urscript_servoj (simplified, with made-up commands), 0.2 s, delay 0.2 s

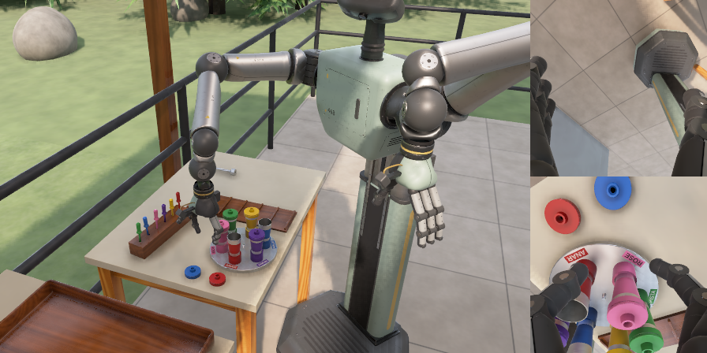R joints 97 16 -121 87 -61 8 -126, 552 -91 115, 0 0 -100, 30 -95 0, 60, tips 0 -40 145, 23 102 129, 0 38 146, -23 99 132. L joints 15 137 -6 125 -70 43 -146, 336 448 437, 0 0 -100, 0 -100 0, 126, tips 0 76 145, 23 -74 147, 0 -74 147, -23 -74 147. Torso joints 794. Base. Camera 973 967 974, -44 -74 -50, -86 50 1
right: servoj([1.6984, 0.2776, -2.1138, 1.5221, -1.0673, 0.1401, -2.2017])
right: rq_move(133)
right: set_thumb([0.000, -0.040, 0.145])
right: set_index([0.023, 0.102, 0.129])
right: set_middle([0.000, 0.038, 0.146])
right: set_ring([-0.023, 0.099, 0.132])
left: servoj([0.2642, 2.3851, -0.1104, 2.1858, -1.2167, 0.7487, -2.5464])
left: rq_move(0)
left: set_thumb([0.000, 0.076, 0.145])
left: set_index([0.023, -0.074, 0.147])
left: set_middle([0.000, -0.074, 0.147])
left: set_ring([-0.023, -0.074, 0.147])
set_torso([0.794])
set_base([0.000, 0.000, 0.0000])

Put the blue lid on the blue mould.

right: servoj([1.6119, 0.1900, -2.0879, 1.2985, -1.0888, 0.1619, -2.0190])
right: rq_move(131)
right: set_middle([0.000, 0.039, 0.146])
right: set_ring([-0.023, 0.103, 0.128])
set_base([0.000, 0.000, -0.0003])
